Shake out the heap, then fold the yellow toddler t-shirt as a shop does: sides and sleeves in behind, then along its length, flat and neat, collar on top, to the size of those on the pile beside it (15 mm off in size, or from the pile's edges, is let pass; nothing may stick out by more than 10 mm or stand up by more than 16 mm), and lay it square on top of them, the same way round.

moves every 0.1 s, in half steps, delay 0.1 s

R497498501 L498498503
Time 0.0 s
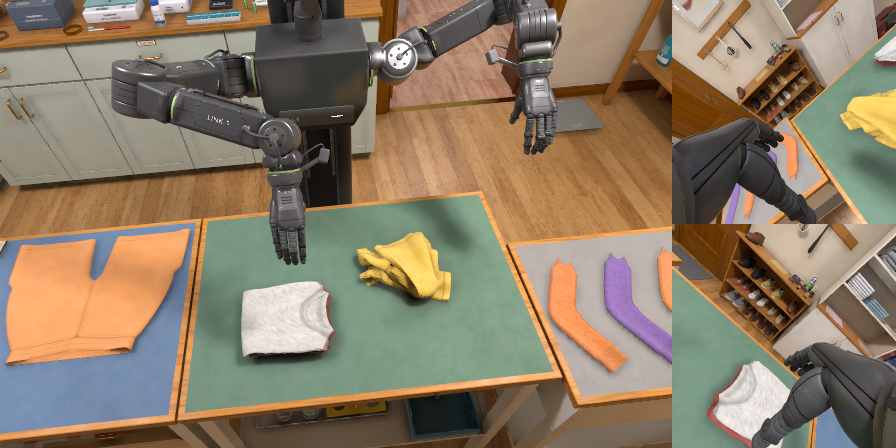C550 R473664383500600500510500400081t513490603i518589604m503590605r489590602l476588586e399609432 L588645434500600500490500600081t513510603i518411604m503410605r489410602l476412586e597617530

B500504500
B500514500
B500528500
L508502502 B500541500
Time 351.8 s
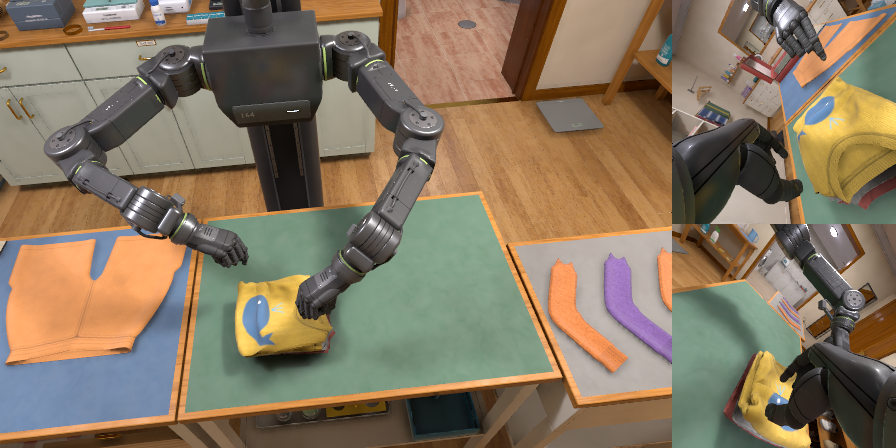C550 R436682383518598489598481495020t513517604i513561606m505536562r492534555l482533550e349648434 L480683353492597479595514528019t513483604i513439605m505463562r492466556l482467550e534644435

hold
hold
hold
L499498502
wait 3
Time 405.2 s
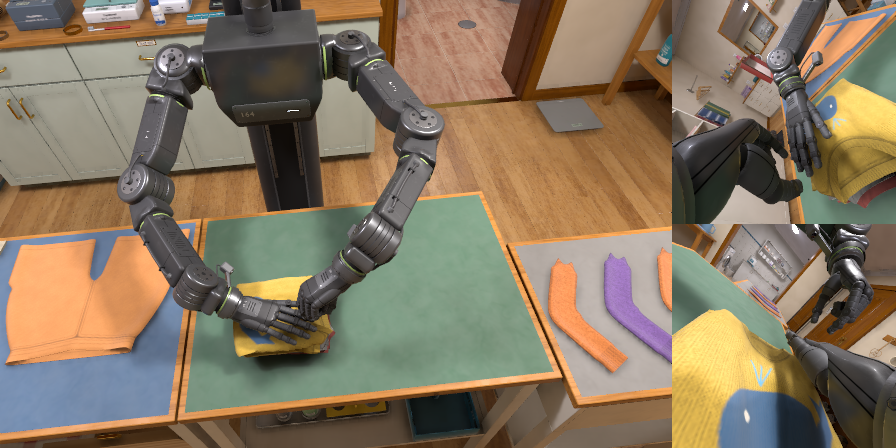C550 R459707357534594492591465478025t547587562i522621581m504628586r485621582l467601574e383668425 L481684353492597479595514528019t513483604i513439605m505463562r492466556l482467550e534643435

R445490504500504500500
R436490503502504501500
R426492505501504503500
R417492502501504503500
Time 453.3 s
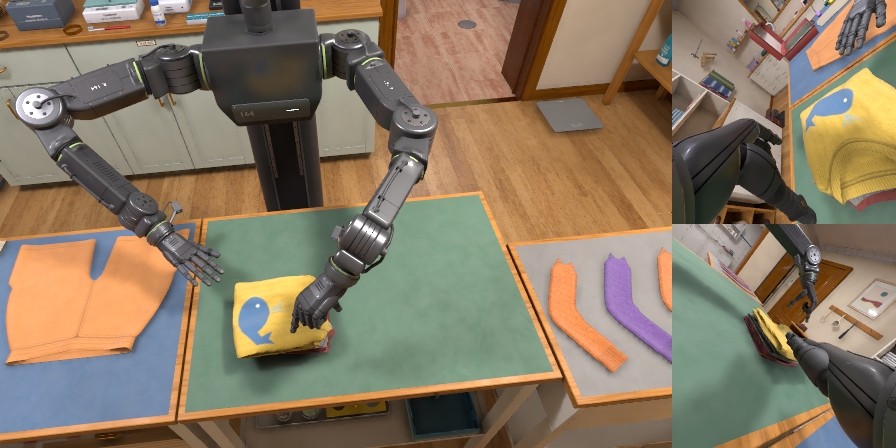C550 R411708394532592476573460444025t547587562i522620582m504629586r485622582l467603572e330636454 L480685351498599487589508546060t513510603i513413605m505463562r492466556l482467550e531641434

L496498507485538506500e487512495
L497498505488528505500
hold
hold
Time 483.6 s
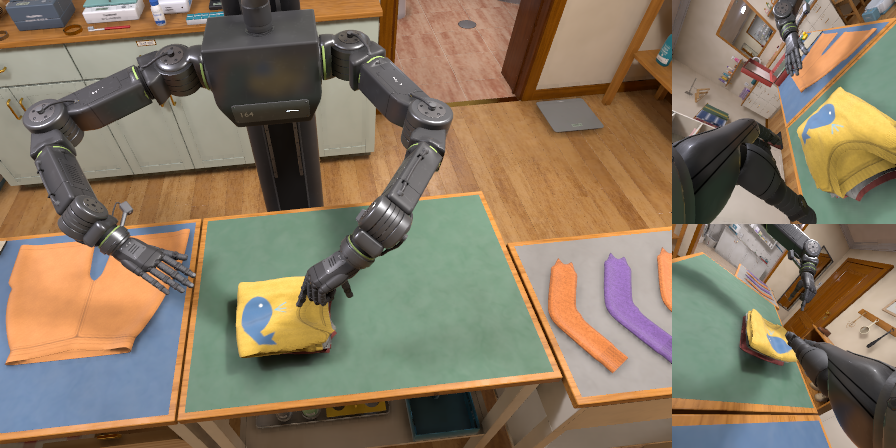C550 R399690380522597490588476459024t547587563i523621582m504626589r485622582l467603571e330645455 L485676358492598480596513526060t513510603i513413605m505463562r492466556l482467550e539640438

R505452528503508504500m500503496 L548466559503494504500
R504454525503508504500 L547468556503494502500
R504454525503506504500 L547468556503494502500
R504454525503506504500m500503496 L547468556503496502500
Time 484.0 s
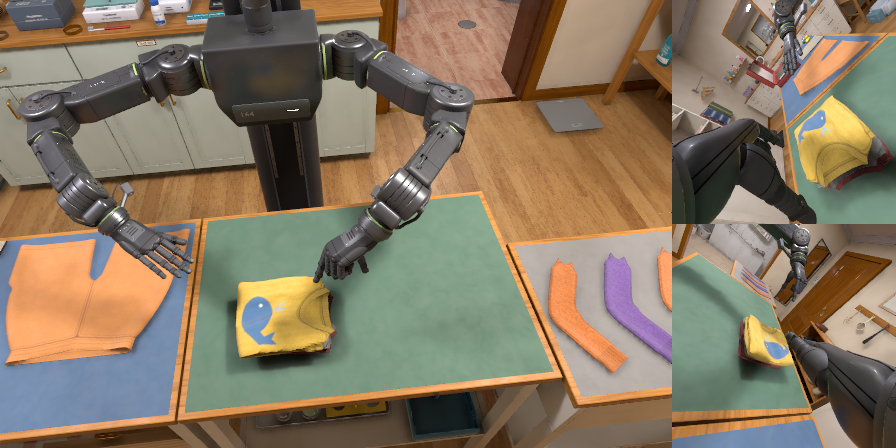C550 R400681385519598490586478454024t547587563i523621582m504626589r485622582l467603571e328641458 L493670367492598480595514529060t513510603i513413605m505463562r492466556l482467550e551637446

R503454527503506504500 L547468556503496502500
R503454527503508504500m500499500 L546466558503494502500
R503454527501508503500m500503497 L546466558
R504454525501508503500 L545468555503494502500
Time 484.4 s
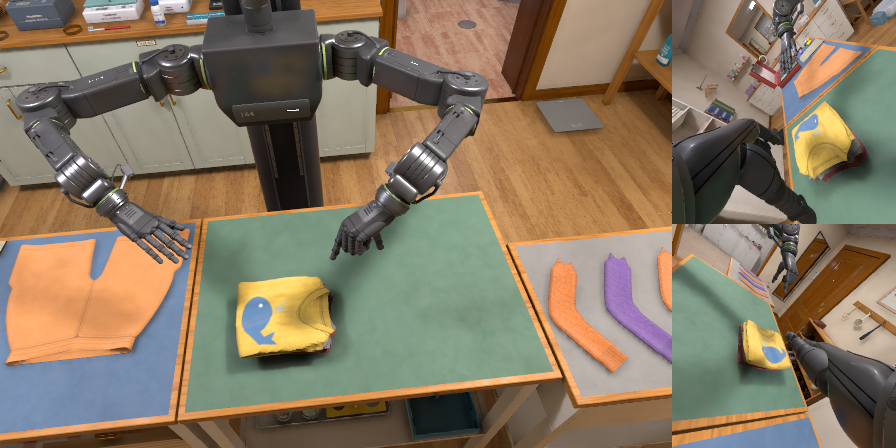C550 R400674389517598491584481450023t547587563i523621582m504625591r485622582l467603571e326639461 L501664377491598481593514533060t513510603i513413605m505463562r492466556l482467550e560635455

R504466518 L534476542
R501482510501502503500m500500499
Rm500500499
Rm500500499
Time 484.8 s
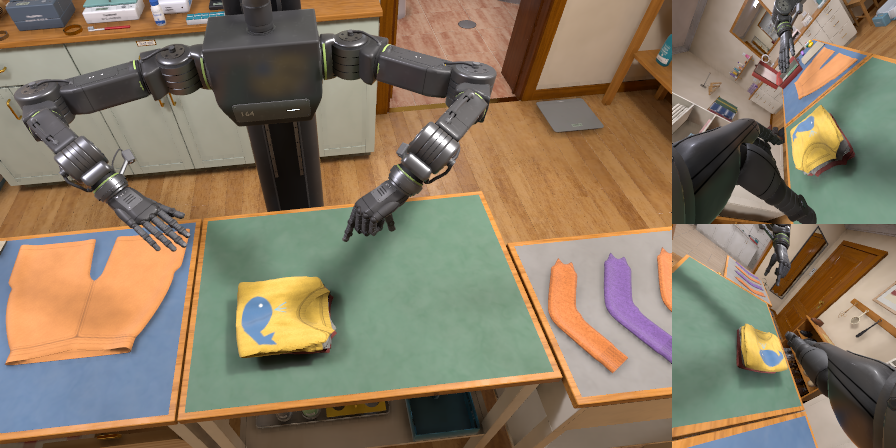C550 R400668392515598490583482447024t547587563i523621582m504627589r485622582l467603571e326637463 L507661383491598482593515535060t513510603i513413605m505463562r492466556l482467550e565634462

Rm500503496
Ri500501498m500504495
Rt506496502i499499502m500504496
Rt518478513i498490510m500494505r501497503l500500501
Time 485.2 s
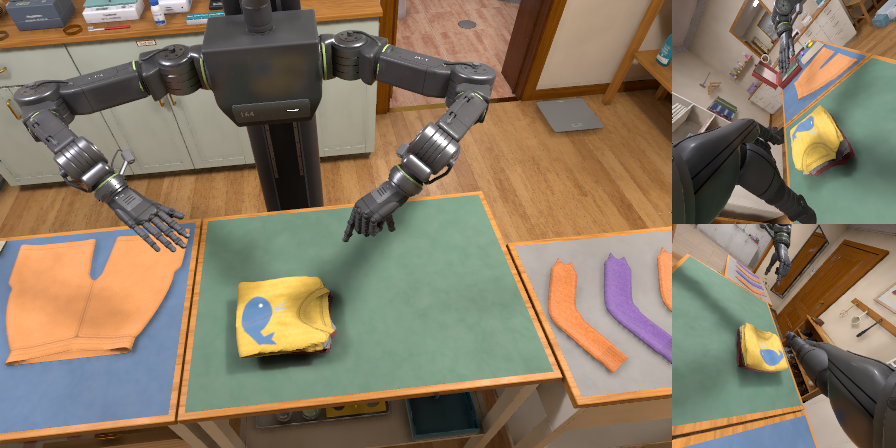C550 R400668391515598490583482448024t547587563i523620582m504627588r485622582l467603571e326637462 L506661383491598483593515535060t513510603i513413605m505463562r492466556l482467550e565634462

Rt515453529i496478518m500480514r503488511l502497505
Rt491432537i496476517m500468516r503482514l505492509
Rt452424528m500471510r503479514l508487512
Rt455450514i499490505r502481510l507491508
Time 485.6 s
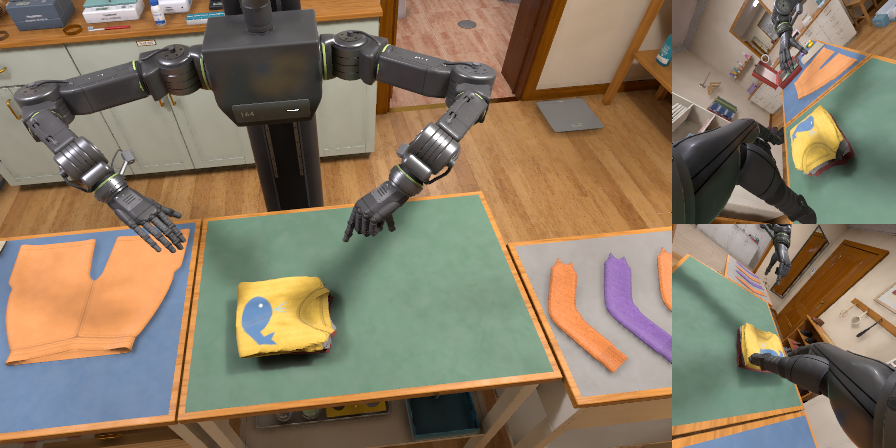C550 R400668391515598490583482448056t556531598i518598600m504601603r488607595l470598578e326637462 L506661383491598483593515535060t513510603i513413605m505463562r492466556l482467550e565634462

Rt468473501i500494503r502487505l504495504
Rt488488497r501493502l502496503
Rt494494498
hold
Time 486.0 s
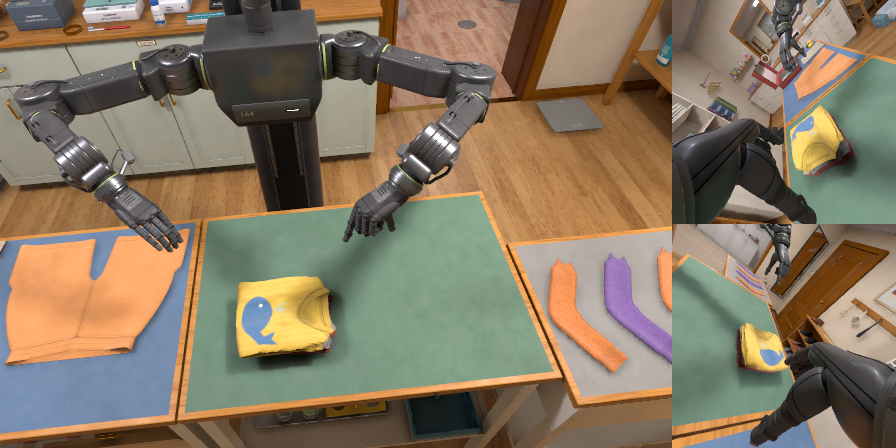C550 R400668391515598490583482448081t515491604i518590604m504590605r490591602l476589585e326637462 L506661383491598483593515535060t513510603i513413605m505463562r492466556l482467550e565634462

hold
hold
hold
hold
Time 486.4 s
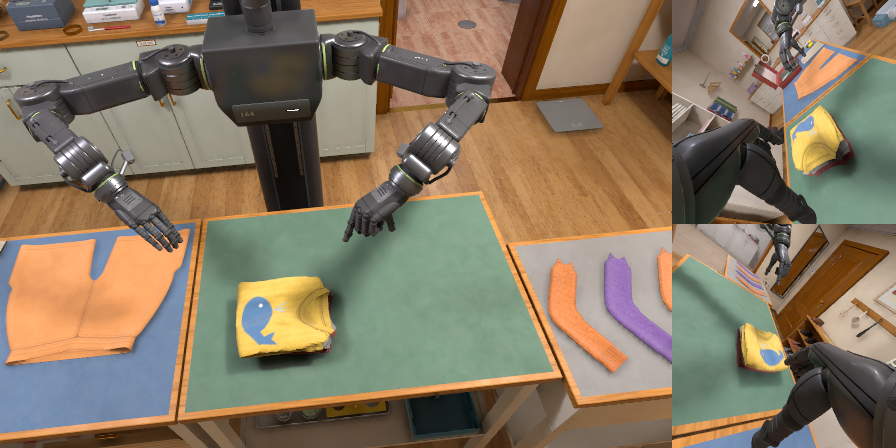C550 R400668391515598490583482448081t513490603i518590604m504590605r490591602l476588586e326637462 L506661383491598483593515535060t513510603i513413605m505463562r492466556l482467550e565634462

hold
hold
hold
hold
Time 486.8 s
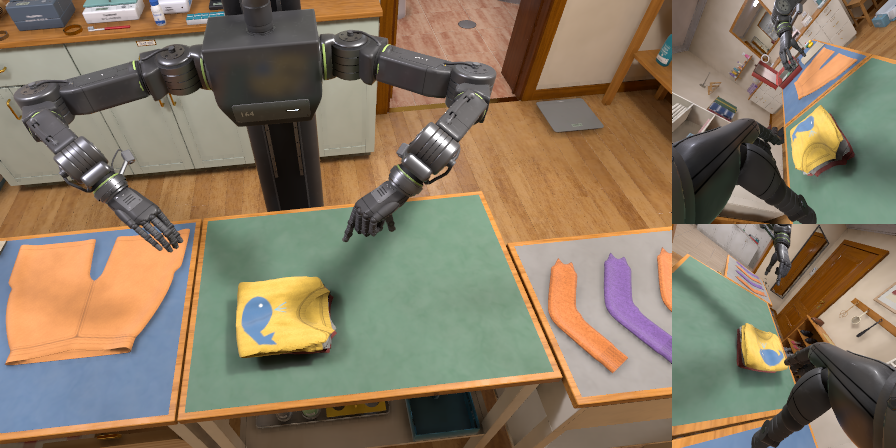C550 R400668391515598490583482448081t513490603i518590604m504590605r490591602l476588586e326637462 L506661383491598483593515535060t513510603i513413605m505463562r492466556l482467550e565634462

done
